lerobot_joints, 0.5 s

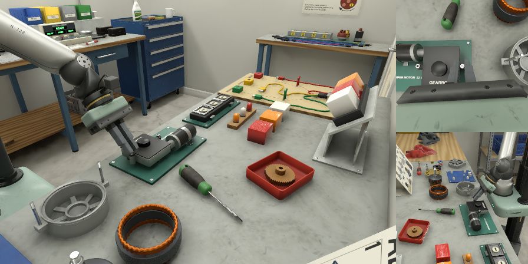R joints -61 0 1 129 -50 41 -87, 331 316 66, 60 6 -80, 10 -99 0, 10. Torso joints 365. Base. Camera 784 -43 415, -50 72 -48, 82 57 0
{"j1.pos": -61.3, "j2.pos": -0.3, "j3.pos": 1.2, "j4.pos": 128.8, "j5.pos": -50.4, "j6.pos": 40.9, "j7.pos": -87.1, "grip.pos": 9, "t1.pos": 364.8, "forward.pos": 0.0, "left.pos": 0.0, "turn_left.pos": 0.0}

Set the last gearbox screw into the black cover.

{"j1.pos": -61.3, "j2.pos": -0.1, "j3.pos": 1.3, "j4.pos": 128.8, "j5.pos": -50.8, "j6.pos": 40.8, "j7.pos": -86.7, "grip.pos": 22, "t1.pos": 364.7, "forward.pos": 0.0, "left.pos": 0.2, "turn_left.pos": 0.0}
